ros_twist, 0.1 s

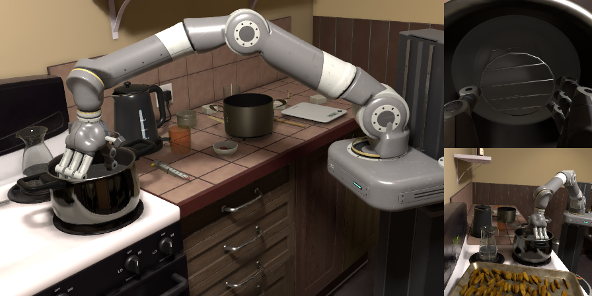R 772 -222 1010, 10 -9 -99, 69 72 0, 141, tips 0 -85 176, 30 74 178, 0 80 179, -30 72 178. Base. Camera 776 1063 1575, -26 -89 -37, -96 29 -5

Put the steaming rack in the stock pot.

twist: {linear: {x: 0.000, y: 0.000, z: 0.000}, angular: {x: 0.00, y: 0.00, z: 0.00}}
gripper: {position: 0.139}
thumb: {thumb_x: 0.000, thumb_y: -0.100, thumb_z: -0.020}
index: {index_x: 0.000, index_y: 0.091, index_z: -0.010}
middle: {middle_x: 0.000, middle_y: 0.060, middle_z: -0.011}
ring: {ring_x: 0.000, ring_y: 0.101, ring_z: -0.010}
cmd_vel: {linear: {x: 0.000, y: 0.000}, angular: {z: 0.00}}
